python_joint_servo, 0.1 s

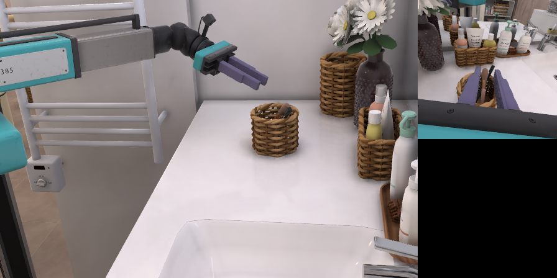R joints -94 86 193 -69 -73 88, 237 796 184, 88 32 -36, 34 -94 -1, 28. Torso joints 700. Camera 1232 9 613, -77 48 -42, 56 83 -8
arm.servo_j([-1.638, 1.505, 0.193, -1.206, -1.282, 1.536])
arm.gripper.move(0.028)
torso.move(0.700)

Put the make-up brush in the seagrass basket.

arm.servo_j([-1.650, 1.566, 0.190, -1.193, -1.318, 1.481])
